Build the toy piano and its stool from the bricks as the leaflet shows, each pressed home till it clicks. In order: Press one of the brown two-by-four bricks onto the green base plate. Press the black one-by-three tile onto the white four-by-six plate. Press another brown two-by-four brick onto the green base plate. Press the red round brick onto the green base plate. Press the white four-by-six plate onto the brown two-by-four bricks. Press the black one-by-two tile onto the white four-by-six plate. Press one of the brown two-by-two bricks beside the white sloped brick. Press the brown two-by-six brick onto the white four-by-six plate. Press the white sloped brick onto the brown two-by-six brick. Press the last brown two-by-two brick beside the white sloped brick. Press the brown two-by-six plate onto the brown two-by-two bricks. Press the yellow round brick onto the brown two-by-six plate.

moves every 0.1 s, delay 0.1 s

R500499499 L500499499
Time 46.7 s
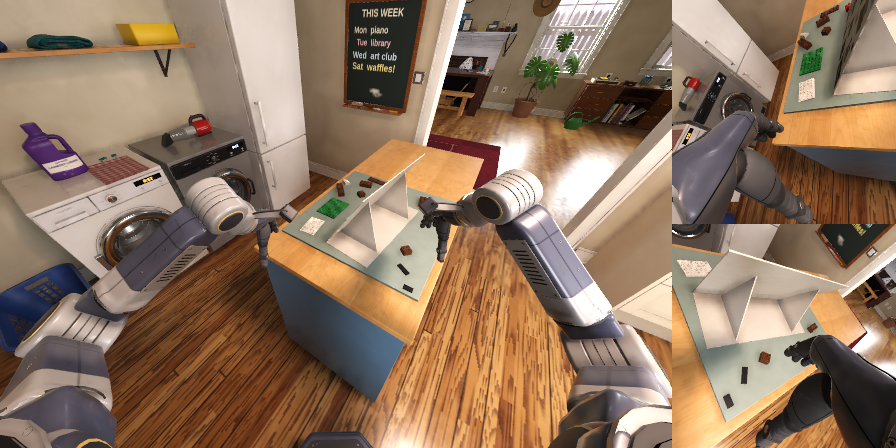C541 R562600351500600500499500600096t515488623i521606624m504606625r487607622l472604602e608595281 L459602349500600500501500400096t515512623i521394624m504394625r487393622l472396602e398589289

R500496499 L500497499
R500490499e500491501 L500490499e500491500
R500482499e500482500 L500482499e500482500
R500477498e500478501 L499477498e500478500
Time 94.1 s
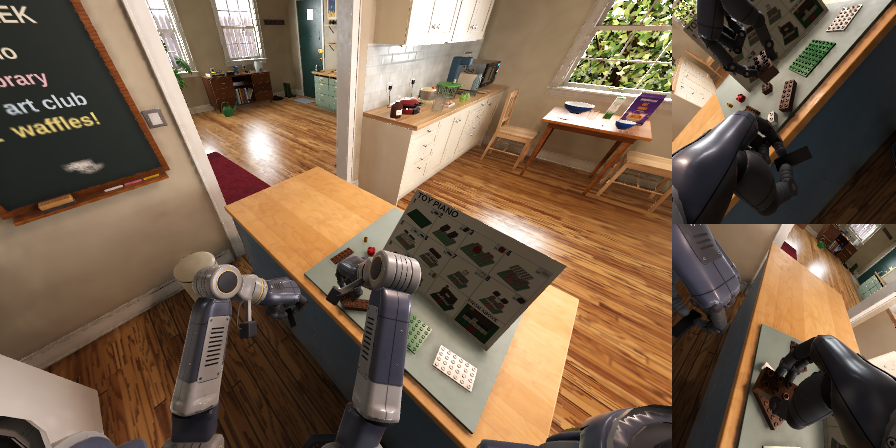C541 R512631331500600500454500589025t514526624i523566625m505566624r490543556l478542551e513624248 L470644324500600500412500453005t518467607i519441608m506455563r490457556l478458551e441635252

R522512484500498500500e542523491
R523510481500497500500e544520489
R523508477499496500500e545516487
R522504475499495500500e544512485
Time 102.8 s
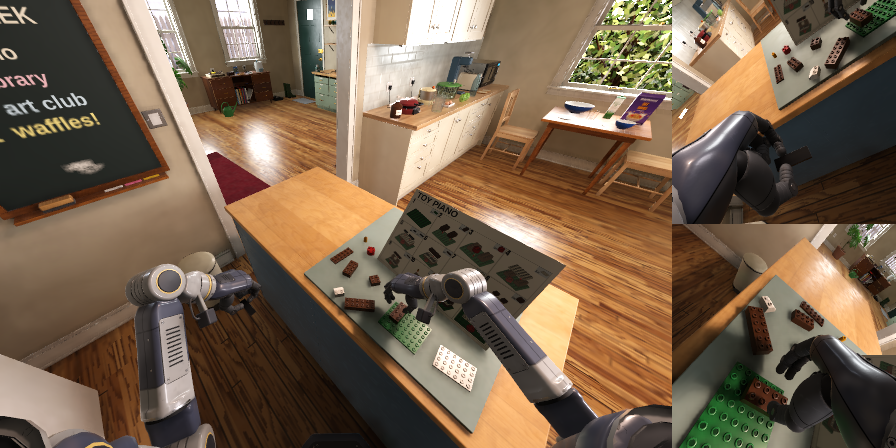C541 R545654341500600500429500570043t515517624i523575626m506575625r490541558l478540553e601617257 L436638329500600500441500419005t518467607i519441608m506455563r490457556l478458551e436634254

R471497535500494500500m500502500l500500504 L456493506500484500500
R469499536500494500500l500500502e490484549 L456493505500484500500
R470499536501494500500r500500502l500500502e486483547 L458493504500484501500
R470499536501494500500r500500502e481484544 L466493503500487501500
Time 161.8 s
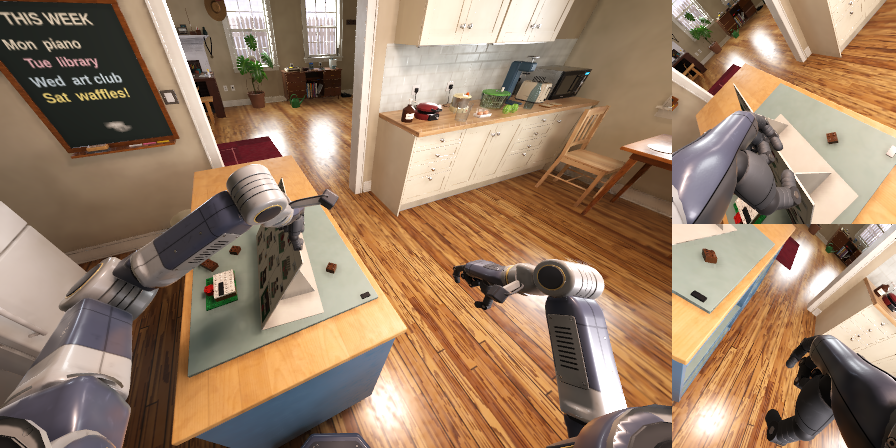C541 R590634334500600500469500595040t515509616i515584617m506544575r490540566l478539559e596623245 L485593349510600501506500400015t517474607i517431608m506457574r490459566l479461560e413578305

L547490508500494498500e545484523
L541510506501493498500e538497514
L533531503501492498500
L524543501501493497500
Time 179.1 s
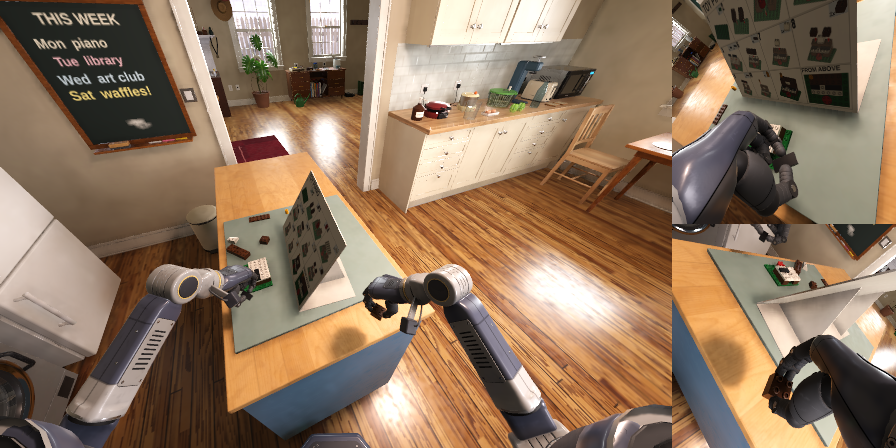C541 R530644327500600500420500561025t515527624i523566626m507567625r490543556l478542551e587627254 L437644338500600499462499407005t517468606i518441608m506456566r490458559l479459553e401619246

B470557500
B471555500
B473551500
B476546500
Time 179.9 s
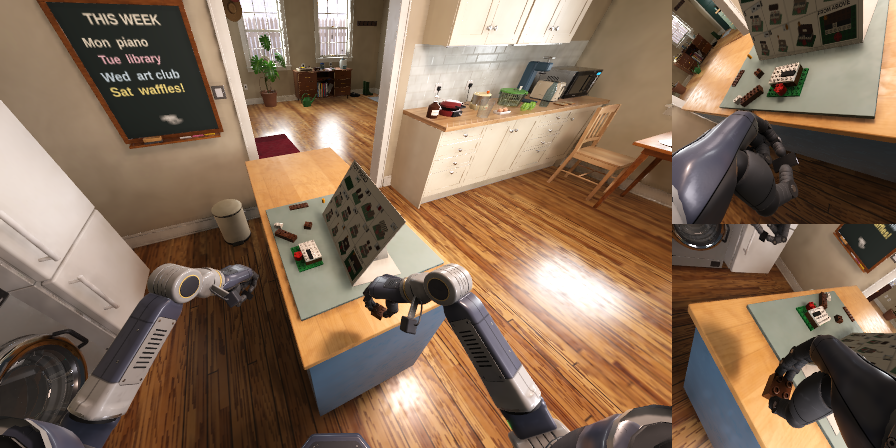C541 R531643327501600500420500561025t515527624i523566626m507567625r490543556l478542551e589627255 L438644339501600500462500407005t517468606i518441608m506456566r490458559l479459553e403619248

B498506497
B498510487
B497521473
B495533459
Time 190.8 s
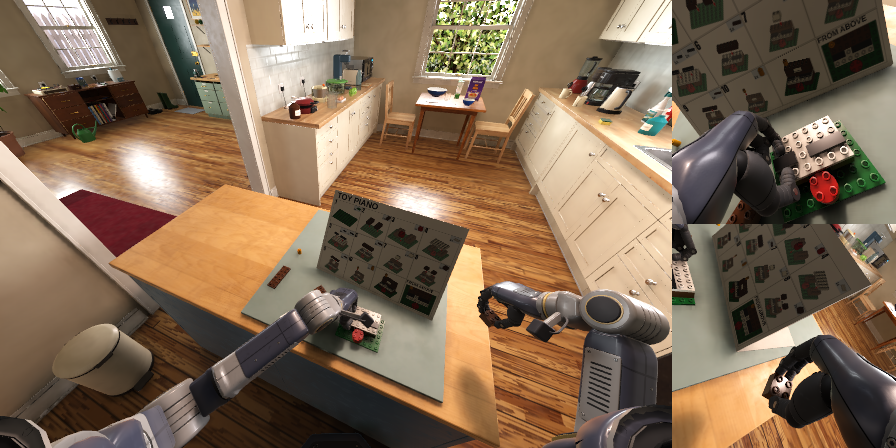C541 R598634318500600500469500595025t515527624i523567626m506567625r490543556l478542551e588627235 L513661331519598493466500406012t518473607i518434608m506456566r490458557l478459553e429628268

Li500501500m500500505l500500503
Lt499495500i500505500m500501505r500500505l501501505
L499494499i501505500
Rt503540481m499480490 L499490499i501505500
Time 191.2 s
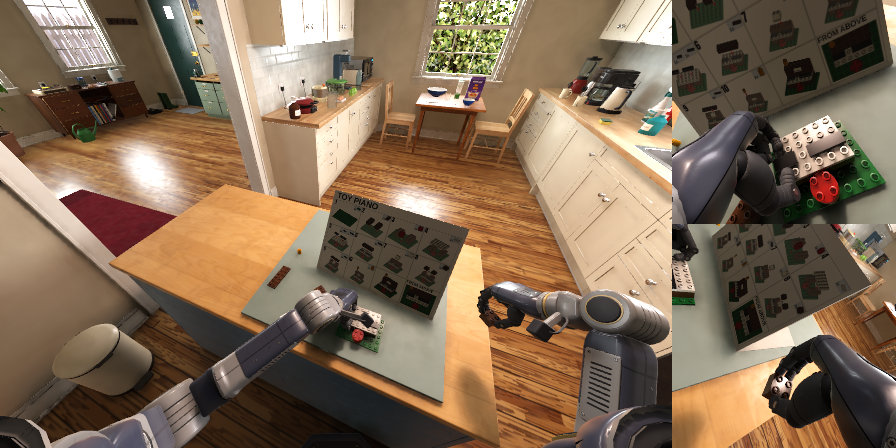C541 R598634318500600500469500595025t515527624i523567626m506567625r490543556l478542551e588627235 L513661331519598493466500406010t517470607i517435608m506456573r490459564l478460558e429628268

L499493499i500505500
L499498500i500505500
L499500500t500499500i500505500
L499501500t501498500i501506500
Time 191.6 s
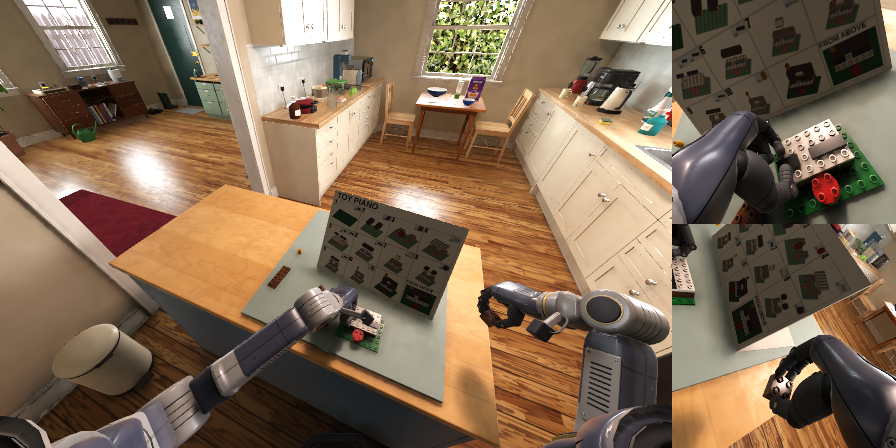C541 R598634318500600500469500595025t514527624i522566626m505567625r490543556l478542551e588627235 L513659331519598493466500406004t517467607i518440608m506457574r490459566l479461560e429628269

L499501499t501497500i501506500
L499501499t500497499i501506499
L499502499t500497499
L499504499t500497500
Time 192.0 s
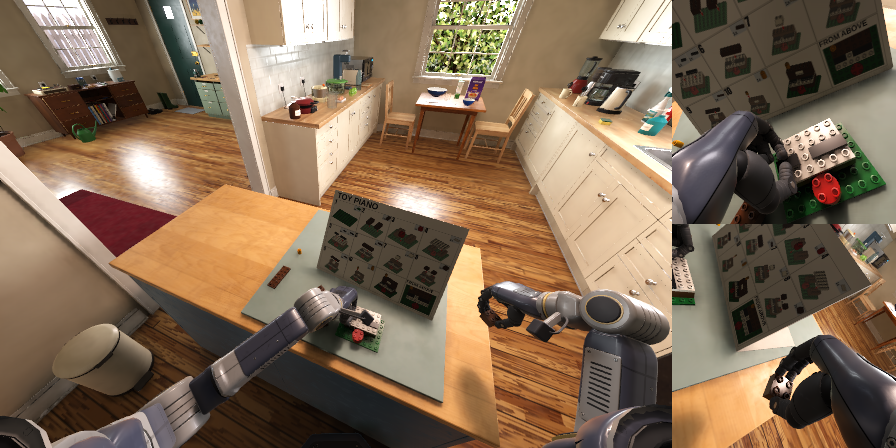C541 R598634318500600500469500595025t514527624i522566626m505567625r490543556l478542551e588627235 L513659331519598493466500406000t518464606i519447608m506457574r490459566l479461560e429628269

L500506499t500497500
L499508499t500497500i500501500
L499509498500501500500t500497500
L499510499t500497501
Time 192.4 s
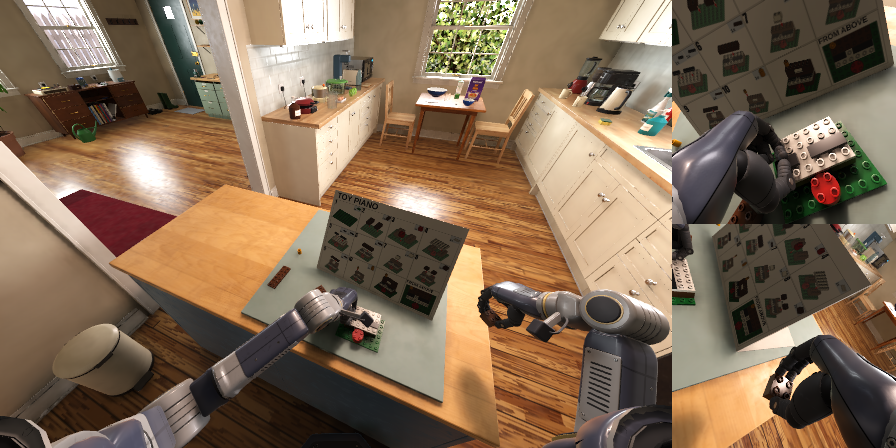C541 R598634318500600500469500595025t514527624i522566626m505567625r490543556l478542551e588627236 L513661332520598494466501406000t518461605i519448607m506457574r490459566l479461560e429629268

L499511499
L499510499
L499506499
L499502499
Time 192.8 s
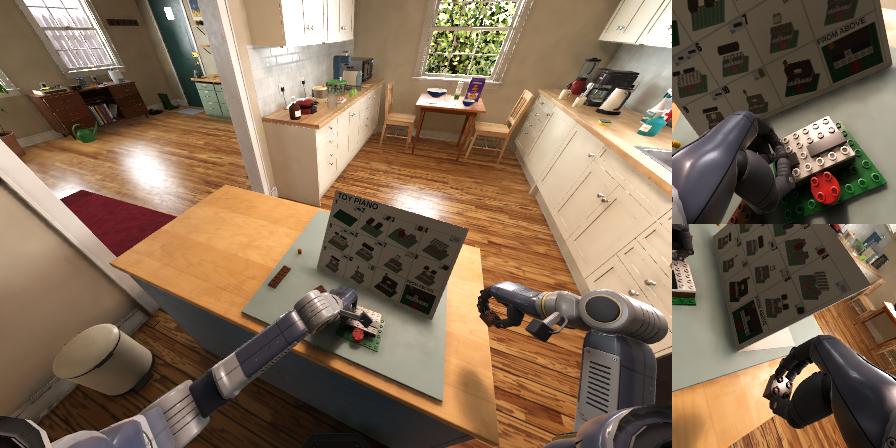C541 R598634318500600500469500595025t514527624i522566626m505567625r490543556l478542551e588627236 L513661332520598494465502406000t518460605i519448607m506457574r490459566l479461560e429629268

L499501499t500497501
Lt501493496i502507496m500500499r500500499l500500499
Lt502485490i503515489m500500497r500500497l500500497
Lt504479484i504521483l501500497
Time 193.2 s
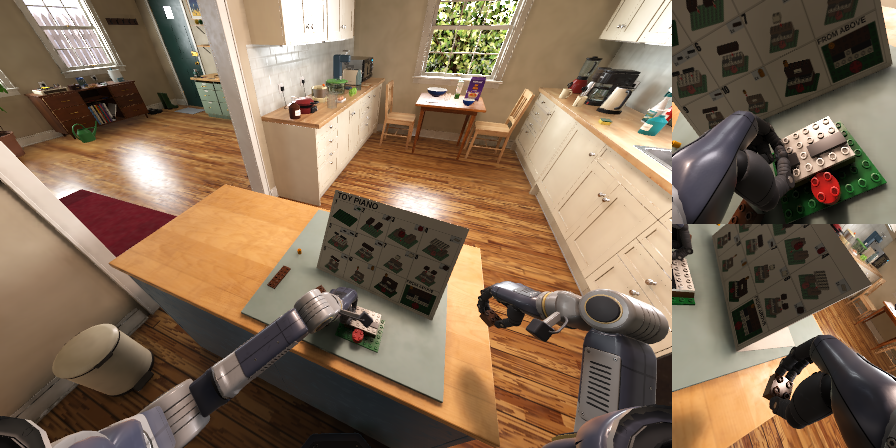C541 R598634318500600500469500595025t514527624i522566626m505567625r490543556l478542551e588627236 L513661331519598493465500406000t518458606i522449607m506457574r490459565l479461559e429629268

L499499499i501519485m500500497
L497488499t503489493i502511491m500500499l501500500e497496507
L494478499500498500500t500507500i499490499m500500502r500500502l500500502e496495508
L485483498500492500500t499521501i497479500e498501495
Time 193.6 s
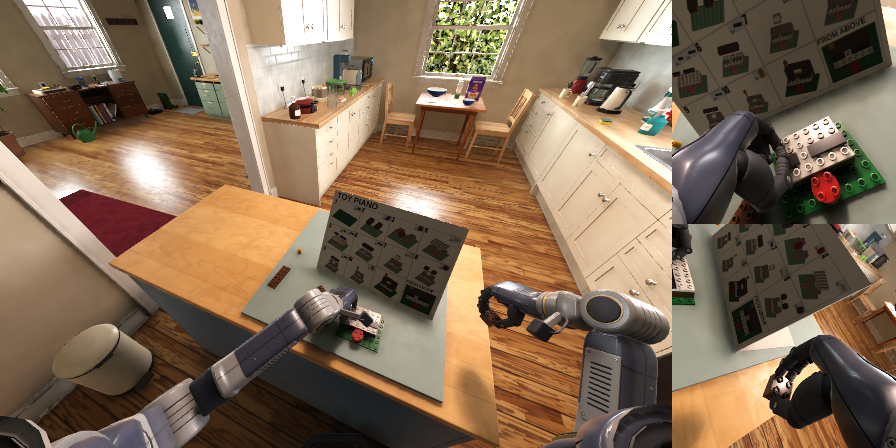C541 R598634318500600500469500595025t514527624i522566626m505567625r490543556l478542551e588627235 L512658331519598493466500406000t516458605i519449607m506457571r490459563l479461557e428628269

L477494496500485500500t499523503i497476501r500500502e501508480
L473501495500482500500t499518502m500500502r500500502l500500501
L471503495500482500500t501509500i499492500
L469505495500482501500
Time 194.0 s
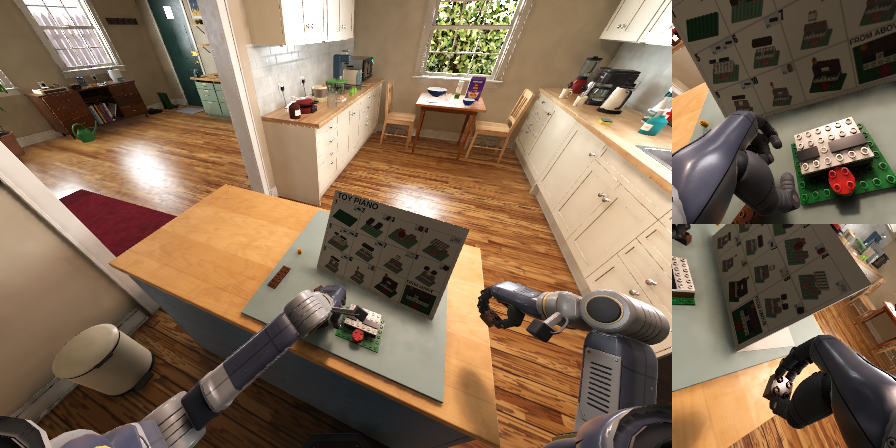C541 R598634317500600500469500595025t514527624i522566626m505567625r490543556l478542551e588627235 L502655330520598498488500401024t515480607i516425608m506457574r490460566l479461559e430632257

L470505496500482501500
L473504496500483500500e518507467
L476504496500485500500e519504471
L478503496500487501500e512502480
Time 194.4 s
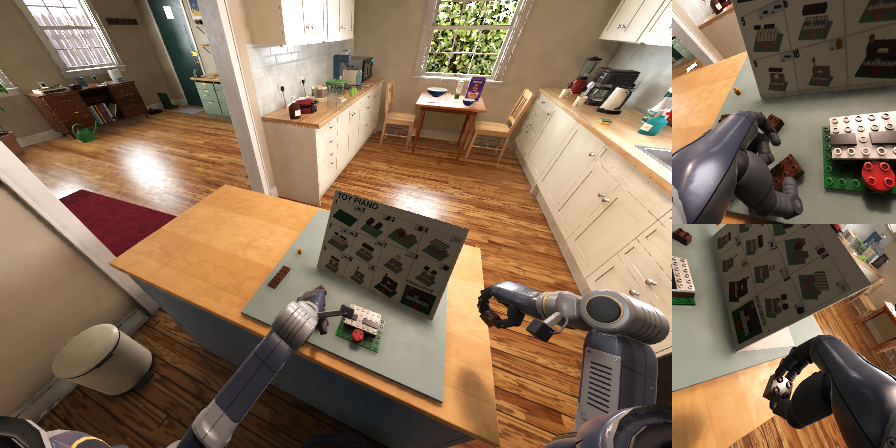C541 R598634318500600500469500595025t514527624i522566626m505567625r490543556l478542551e588627235 L490657329521598503514500401028t517483607i516423607m506457574r490460566l479461559e438635242

L481502497500489501500e497500492
L484502497500491500500e488498500
Le492499501
hold
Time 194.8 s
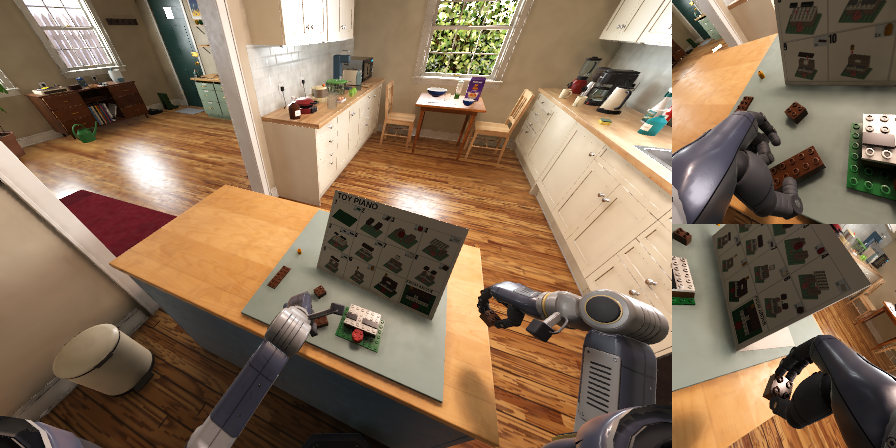C541 R598634318500600500469500595025t514527624i522566626m505567625r490543556l478542551e588627236 L483658328519598506529500404028t517483607i516423607m506457574r490460566l479461559e435635240

hold
hold
L499500499
L499504499
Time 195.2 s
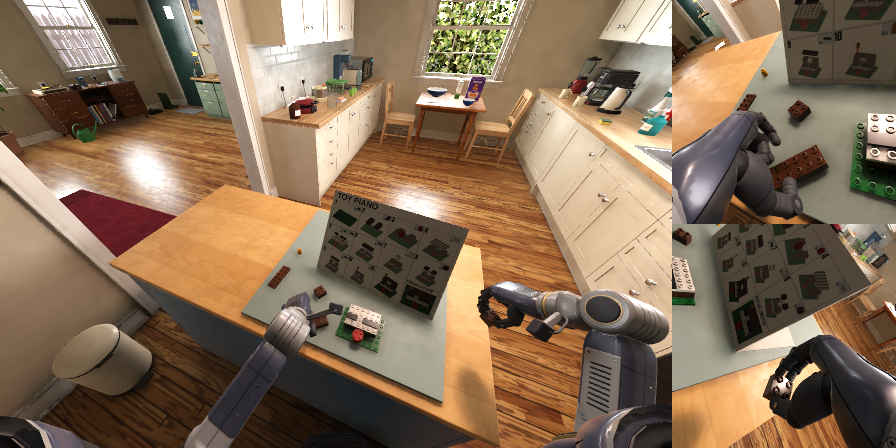C541 R598634318500600500469500595025t514527624i522566626m505567625r490543556l478542551e588627236 L483658328519598506529500404028t517483607i516423607m506457574r490460566l479461559e435635241

L498514499500499501500
L498522499
L498523499
L499518499
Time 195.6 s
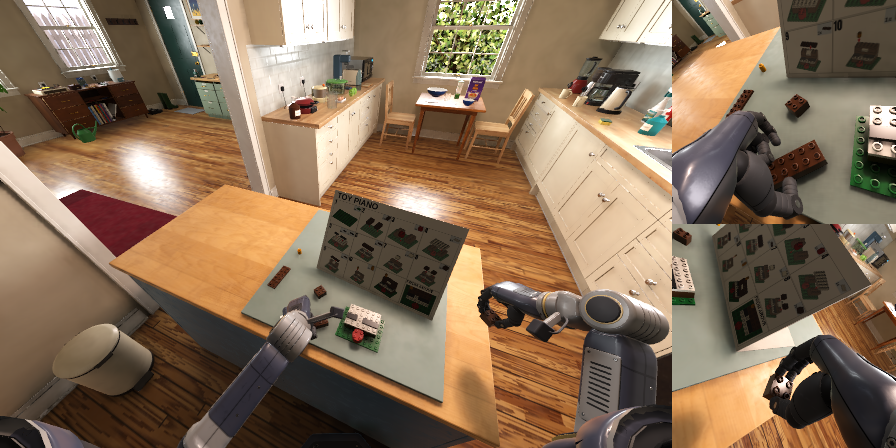C541 R598634318500600500469500595025t514527624i522566626m505567625r490543556l478542551e588627235 L483665328518598506530500405028t517483607i516423607m506457574r490460566l479461559e429634242

L499509499
hold
hold
Lt500495500i500505500
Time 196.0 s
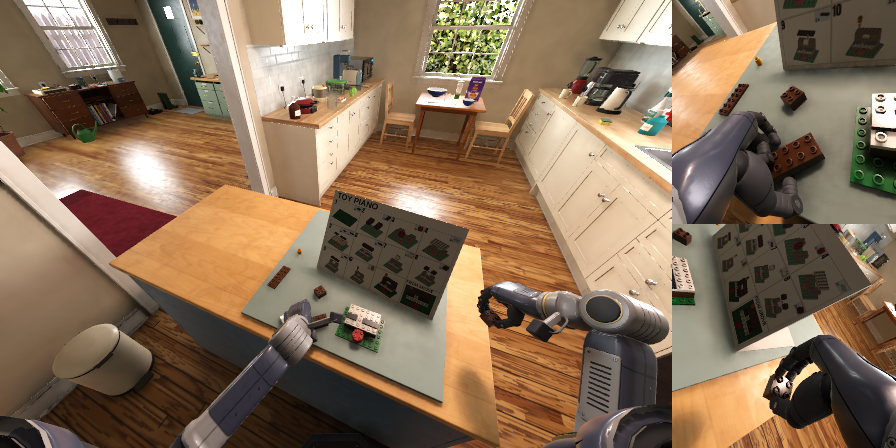C541 R598634318500600500469500595025t514527624i522566626m505567625r490543556l478542551e588627236 L482668329518598506530501405028t517483607i516423607m506457573r490460566l479461559e428633243

hold
hold
Lt500497500i500505500
hold
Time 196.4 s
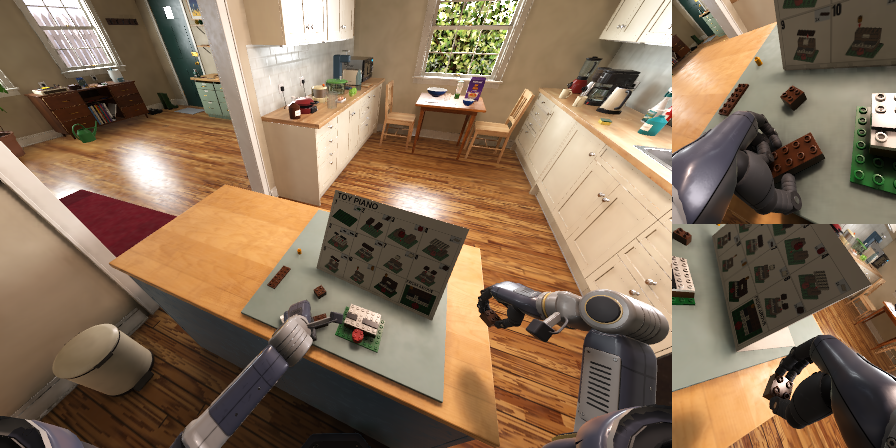C541 R598634318500600500469500595025t514527624i522566626m505567625r490543556l478542551e588627236 L482668329518598506530501405021t516478607i517428607m506457573r490460566l479461559e428633242

Li500505500
Lt500504500i501505500
Li501505500
Lt500498499i500502499r500500499
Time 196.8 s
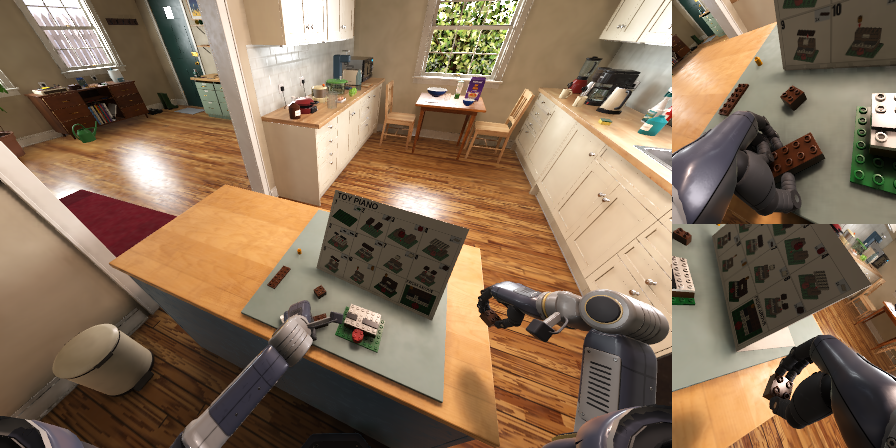C541 R598634318500600500469500595025t514527624i522566626m505567625r490543556l478542551e588627235 L482668329518598506530501405020t516480607i517433608m506457573r490460566l479461559e428633242

Lt501493499i501504498m500500498r500500497l500500498
Lt501490498i501506497m500500497l501500497
Lm500500497r500500497
L499499498t500492498i501508497m500500497r500500497l501499497
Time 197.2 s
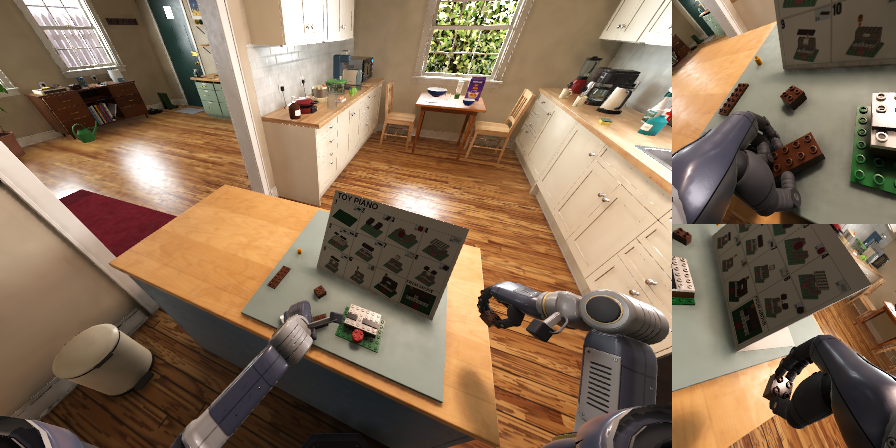C541 R598634318500600500469500595025t514527624i522566626m505567625r490543556l478542551e588627235 L482669328518598506530500405016t517476606i518433607m506457570r490460563l479461557e428633242

L499496498m500500497r500500497
Ri498475490m501480491 L499493499t500494498i501508497m500500497r500500497l500500498
L499490500t500497498i501506498m500500497r500500497l500500498
L500486499t500498499i501505499m500500497l500500498
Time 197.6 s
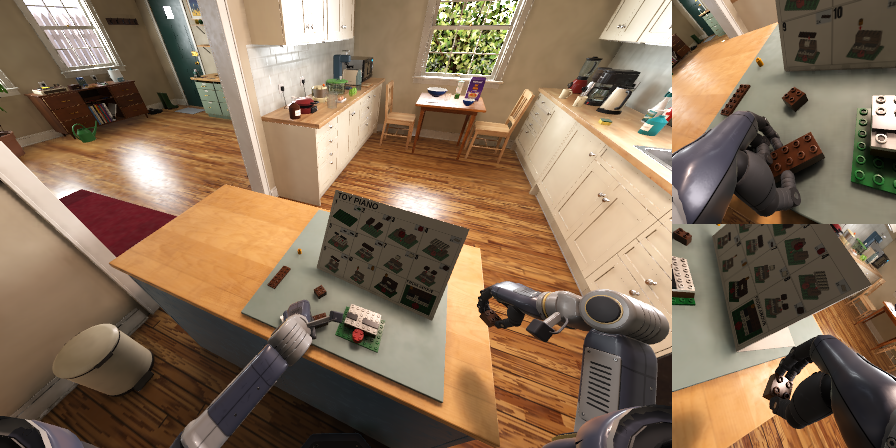C541 R598634318500600500469500595025t513526624i524565626m507567625r490543556l478542551e588627235 L482666328518598506530500405016t517475607i517433608m506457567r490460560l479460554e429634242

Rt506541482i497477491 L501478499m500499498r500499498l500499498
L500473499i501505498e530505491
L499474498r500498499e545506483
Rt508541481i497478491 L499480498e551503481
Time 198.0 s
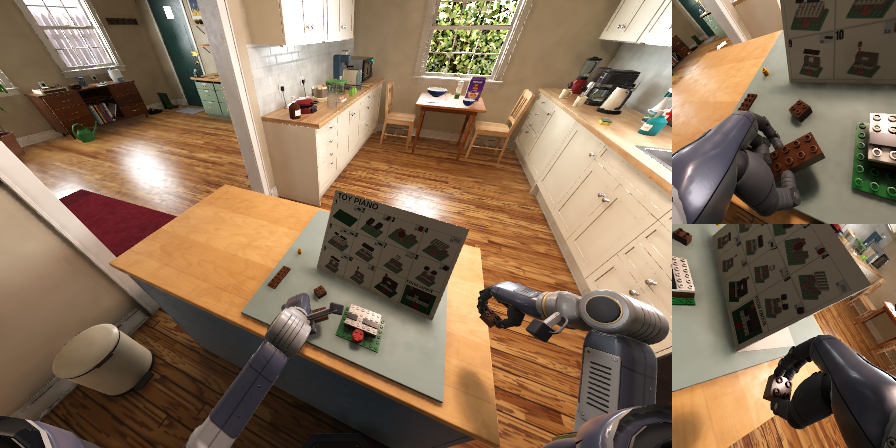C541 R598634318500600500469500595025t512526624i524565625m508567625r490543556l478542551e588627235 L483656328519598506530500405016t517475607i518433608m506456565r490459558l479459552e442636238

L499490499e533500489
L499497500e511499497
Le501500500
Rt509542481i495480492m497479490
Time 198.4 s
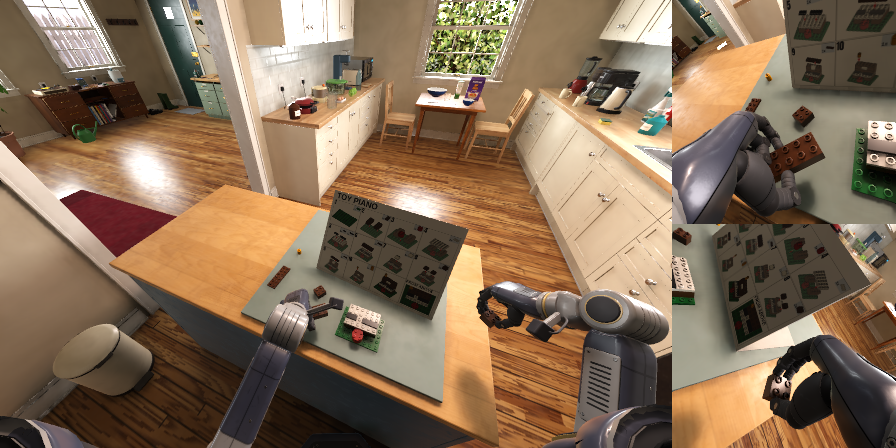C541 R598634318500600500469500595025t513526624i526564625m508567625r490543556l478542551e588627236 L482653328518598506530500405016t517475607i518433608m506456565r490458558l479459552e450636235

hold
hold
L500500498
Ri495478491m499480491 L500501498500501500500
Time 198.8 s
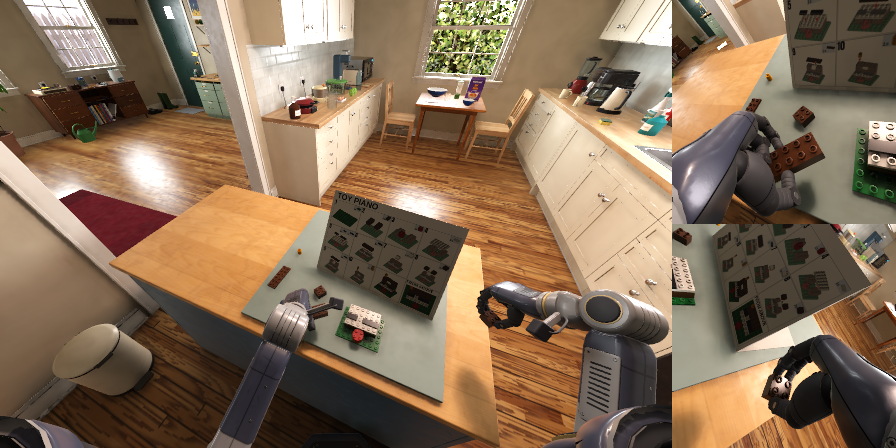C541 R598634318500600500469500595025t515526624i525565625m506566625r490543556l478542551e588627236 L482653328518598506530500405016t517475607i518433608m506456565r490458558l479459552e450636235

L500502498500502500500
L500503498500502500500
L501503497500503499500
Ri498476491m499482492 L502504497500503499500e475498510
